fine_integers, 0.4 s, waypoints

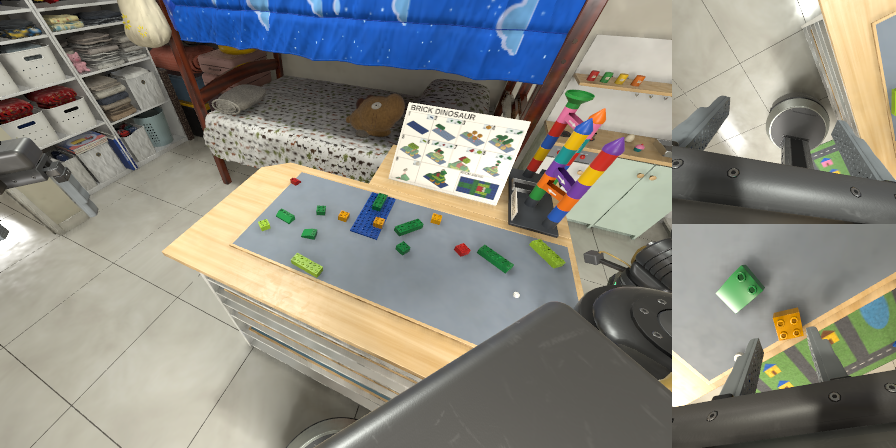R 99 -697 67, 0 0 -100, 32 -95 0, 47. L 592 259 360, 0 0 -100, 0 -100 0, 110. Base. Head -26 46. Camera 123 -35 652, 63 -30 -72, -44 -90 0
9931,-69725,6715,30964,5135,-6,4739,59174,25884,35964,31415,-4,-15,11000,0,0,0,-4507,8006

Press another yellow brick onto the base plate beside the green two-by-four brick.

10204,-70079,5315,30957,5105,-26,4739,59161,25866,35936,31411,-7,-14,11000,-2,-1,-3,-4505,8006
